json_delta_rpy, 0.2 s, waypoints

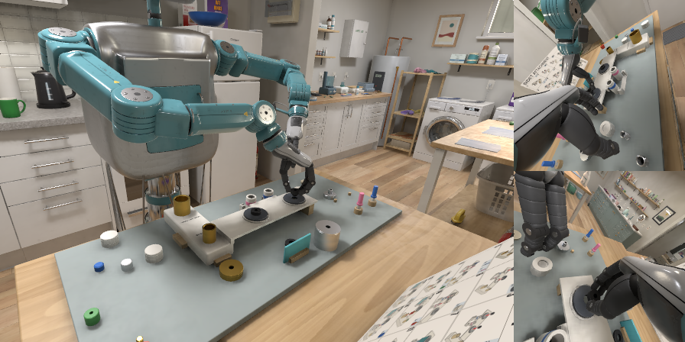R 499 140 97, 3 2 -100, 82 57 3, 19, tips 15 28 124, 24 62 125, 6 62 126. L 384 257 122, 1 -1 -100, -64 77 -2, 66, tips 15 -6 125, 24 -87 126, 6 -87 126. Base. Camera 898 -439 436, -63 67 -39, 71 70 5

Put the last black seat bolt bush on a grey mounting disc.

{"right": {"position": {"x": 0.0, "y": 0.0, "z": -2.0}, "rotation": {"roll": 0.0, "pitch": -0.1, "yaw": 0.0}, "grip": 0.04, "thumb": {"thumb_x": 1.0, "thumb_y": 9.1, "thumb_z": -2.1}, "index": {"index_x": -0.9, "index_y": -5.0, "index_z": -1.5}, "middle": {"middle_x": -0.2, "middle_y": -4.4, "middle_z": -2.1}}, "left": {"position": {"x": -0.3, "y": -0.2, "z": 0.0}, "rotation": {"roll": 0.0, "pitch": 0.2, "yaw": -0.6}, "grip": 0.69, "thumb": {"thumb_x": 0.1, "thumb_y": 0.2, "thumb_z": 0.0}, "index": {"index_x": 0.0, "index_y": -0.2, "index_z": 0.0}, "middle": {"middle_x": -0.1, "middle_y": -0.6, "middle_z": 0.0}}, "base": {"forward": -0.1, "left": 0.3, "turn_left": 0.0}}
